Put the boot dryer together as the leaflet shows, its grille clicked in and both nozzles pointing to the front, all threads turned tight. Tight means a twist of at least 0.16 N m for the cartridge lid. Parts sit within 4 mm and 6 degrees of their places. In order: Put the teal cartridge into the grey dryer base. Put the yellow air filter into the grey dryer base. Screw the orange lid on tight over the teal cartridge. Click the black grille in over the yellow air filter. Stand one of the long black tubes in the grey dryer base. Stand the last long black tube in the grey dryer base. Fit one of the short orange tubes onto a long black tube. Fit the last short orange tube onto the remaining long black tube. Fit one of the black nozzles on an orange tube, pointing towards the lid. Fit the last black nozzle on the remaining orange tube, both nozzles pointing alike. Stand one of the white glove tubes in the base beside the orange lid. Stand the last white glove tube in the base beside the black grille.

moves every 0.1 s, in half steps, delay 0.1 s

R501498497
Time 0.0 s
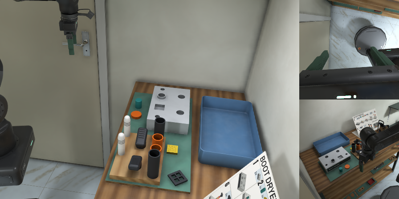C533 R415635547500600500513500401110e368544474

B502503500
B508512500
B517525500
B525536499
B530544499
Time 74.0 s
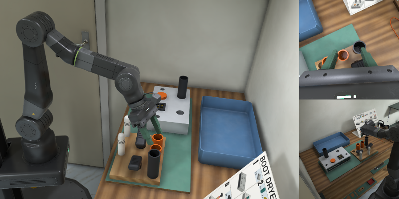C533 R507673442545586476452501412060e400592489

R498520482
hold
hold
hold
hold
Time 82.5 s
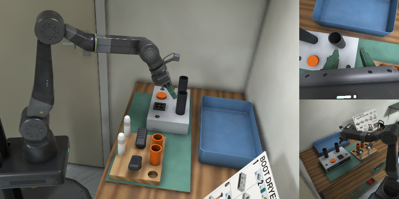C533 R527666508553585505509500400055e406593500

R449528397499522498500
R455538398501522497500
R460546399501522497500
R468552406499520498500
R476556420497516499500
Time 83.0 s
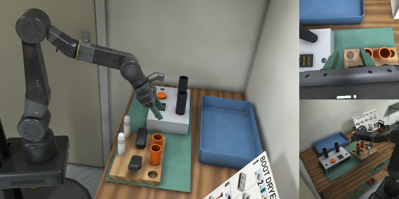C533 R513675481555583494488501401055e396591494

R488550446
R497538473500504500500
R501520490
R499508498
hold
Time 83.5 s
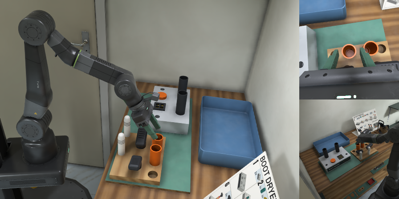C533 R510686468554583490481500402055e400592493

hold
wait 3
R501498502
hold
hold
hold
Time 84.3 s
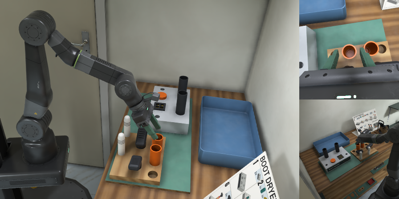C533 R511686468554583489481500402055e401592493

R502516499
R506532498
R509538499500498500500
R506532498
R503524498
R503518501
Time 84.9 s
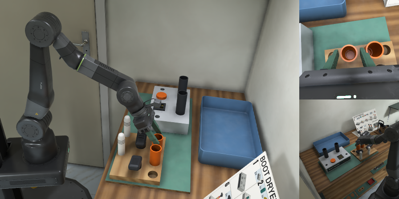C533 R512694468555583490481500402055e406593492

R503510501
R500504500
hold
hold
R498500501500500500480
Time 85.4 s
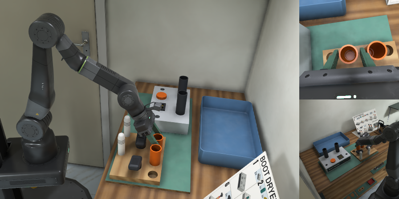C533 R513697468555583490481500402055e409594492

hold
hold
R500498500
hold
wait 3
R498474501
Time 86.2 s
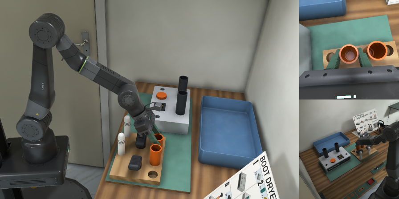C533 R513697468555583490481500402043e409594492

R498444501
R498412501
R500392507499498498500
R505382523499494498500
R513386542500488500500
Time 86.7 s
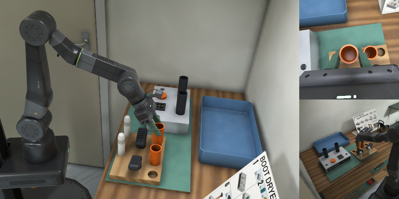C533 R513680468555583490482500402043e399592493

R524404566500484500500
R532424589500480500500
R537444605500478500500
R540460612500478500500
R540474617502478499500
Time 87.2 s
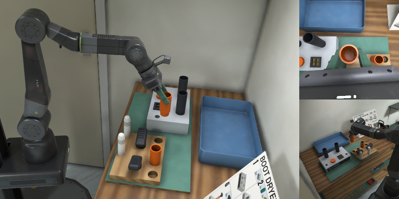C533 R520656488556583498497499400043e397591495

R540480617502478499500
R540482617502476499500
R540480617502476499500
R540478617502478499500
R538476616500478500500
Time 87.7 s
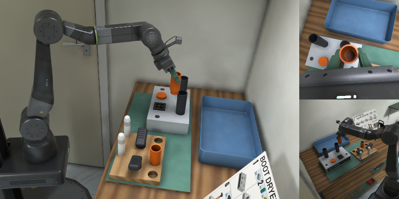C533 R532650520555583510519500402043e408594502

R538474616500480500500
R537476612502482499500
R534486600502488499500
R528496580502492499500
R516514550
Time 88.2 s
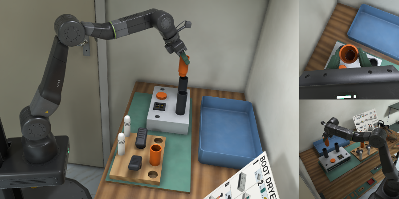C533 R543644550552583519535500406043e423601514

R507526522
R501518504
hold
hold
hold
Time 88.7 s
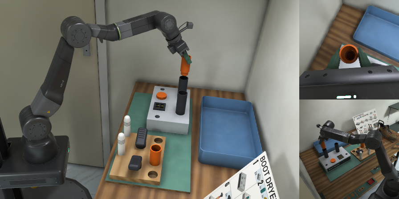C533 R545648558552583520536500407043e427604518

hold
hold
R498498497
hold
R498498497
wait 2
R496508498
R496520498
R499522498
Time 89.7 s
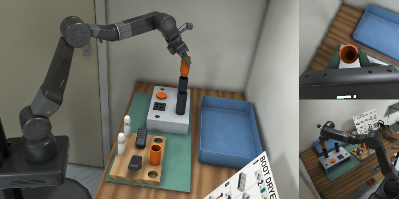C533 R545650557552583520536500407043e426604518

R499520498
R499518498
R497516499
R497516499
R499514498
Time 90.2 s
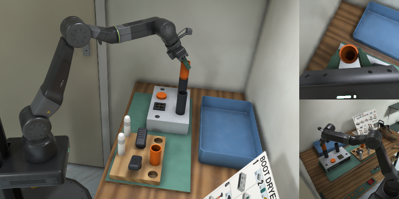C533 R545656557552583520536500407043e427604518

R498512497
R498508497
hold
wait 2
R499500498498500501514
hold
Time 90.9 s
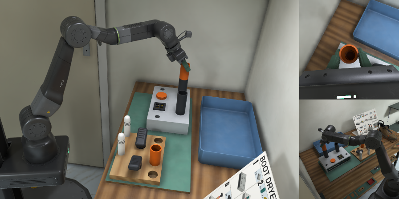C533 R545658557552583521536501407043e427604518

hold
hold
hold
hold
R490476495
R481454489
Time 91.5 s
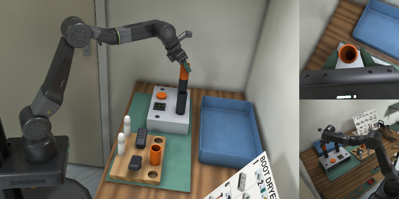C533 R545659557551583520536500407057e427604518

R471444474501502497500
R466454455500506500503
R464476426500512500500
R462502401500518500500
R460522388500524500500
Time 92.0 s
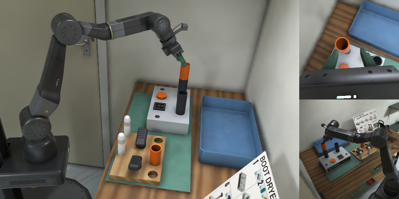C533 R538648547553583518532500405057e418599512

R462534386500530500500
R464540387498532501500
R464540387499532503500
R464540387501532502500
R463540385500532500500
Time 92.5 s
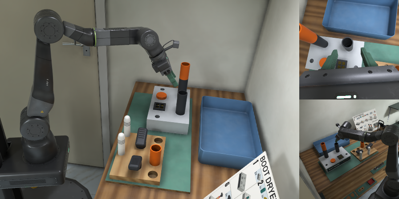C533 R528657517555583503505500400060e406593502

R463542385498532501500
R464540387498530501500
R464540387498530501500
R463540388498532501500
R463542388500532500500
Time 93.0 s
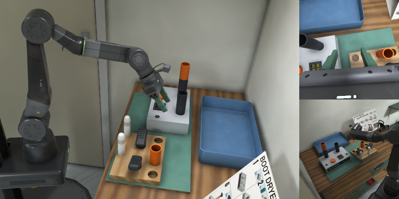C533 R518669486553584487477500403060e399592496

R464542390500528500500
R466544393498522501500
R471546404498516501500
R482544433500510500500
R493538464
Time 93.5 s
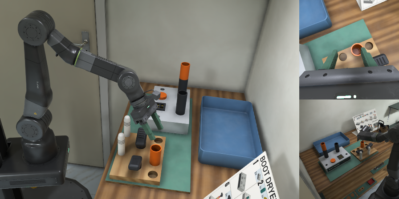C533 R509681457549584476455500411060e400592492

R498522487
R499506498498500501500
hold
hold
hold
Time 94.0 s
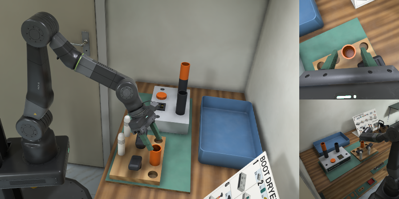C533 R508686452548584475453500412060e403593491

hold
R499500503
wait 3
R503520501
R508540497
R509546496
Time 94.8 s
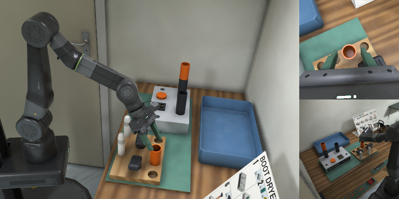C533 R509688452548584475453500412060e405593491

R507540496
R503530498
R502520499
R502510499
R500506500
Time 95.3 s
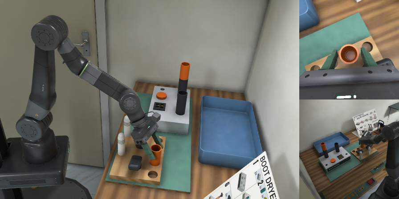C533 R511698451548584475453500412060e412595489

R500504500
hold
hold
R498498501500500500475
hold
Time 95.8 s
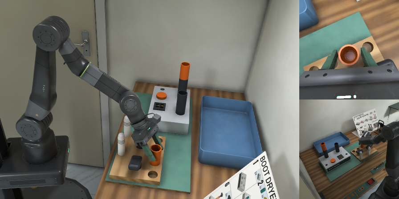C533 R511699451548584475453500412060e413595489

hold
hold
hold
R497498499
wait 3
R498472501
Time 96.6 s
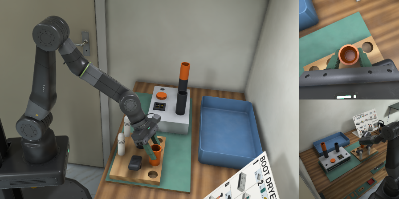C533 R511699451548584475453500412043e413595489

R498440501
R501408504
R505390516500496500500
R517390544500486500500
R528402572500478500500
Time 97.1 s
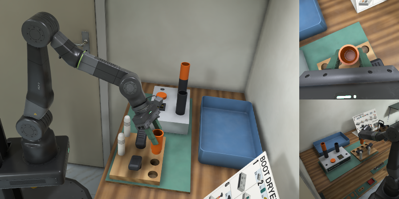C533 R512678453548584476456500410043e404593491

R540422594500472500500
R546436606500466500500
R548448614502464499500
R548454617502466499500
R546456618500466500500
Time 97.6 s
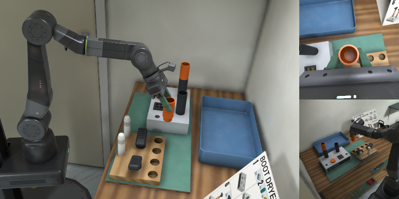C533 R524659481553584491483500401043e402592495

R547458620500466500500
R549456619502466499500
R547460615502468499500
R541470602502476499500
R534484585502486499500
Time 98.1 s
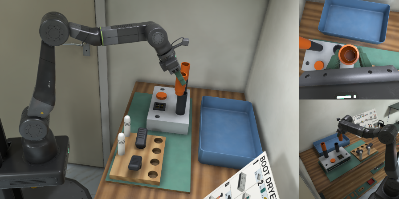C533 R537648513553584507513500401043e412595501

R522506552
R508522523499498498500
R501518504
hold
hold
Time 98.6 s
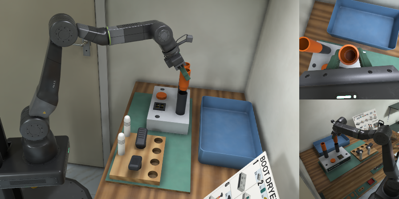C533 R541651523553584509518499402043e418598505

hold
hold
hold
R498498497
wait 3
R497510499
R497520502503498501500
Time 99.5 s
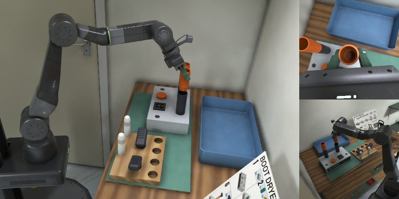C533 R541651522553584509517499402043e418598505

R498522501
R497520499500500500500
R497518499
R497516499
R497516499
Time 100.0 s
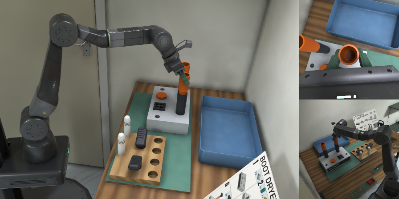C533 R541657523553584510518500402043e419598505

R499514498
R497512499
R497508499
hold
hold
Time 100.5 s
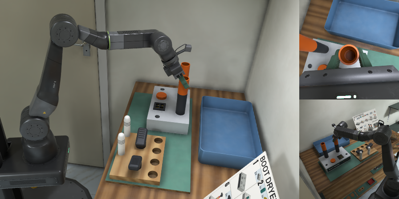C533 R541660523553584510518500402043e419598505

R499500498500500500514
hold
hold
hold
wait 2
R489474498
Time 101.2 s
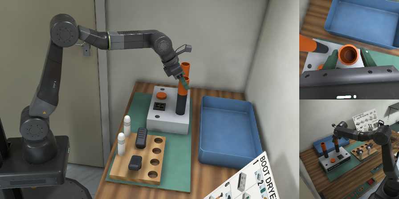C533 R541661522553584510518500402057e419598505

R478448495500504500500
R460428486500518500500
R448428475500534500500
R437454462500548500500
R433494453500560500500
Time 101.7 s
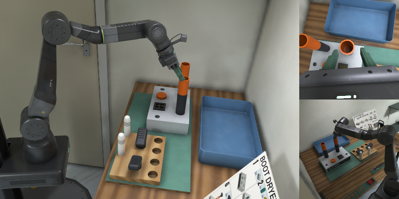C533 R534647520554584503505500400057e411595504

R433528448499572498500
R433550446499580498500
R437562443500580500500
R442564440500582500500
R443566439499582498500
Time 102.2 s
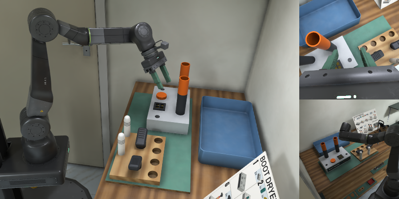C533 R516655506545584468442500419057e402593503

R445566438499582498500
R448568438500582500500
R452570441500580500500
R455578446498572501500
R458582451498562501500
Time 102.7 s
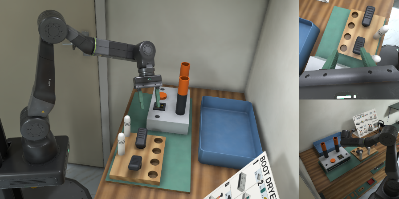C533 R502674489511583446402501482057e411595505

R473572465500540500500
R486552478500516500500
R493526490500504500500
hold
hold
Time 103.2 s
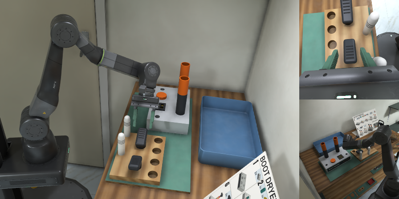C533 R496690481492583444401500513057e420598505

hold
hold
R497520495
R495540492
R496544491
R497536492
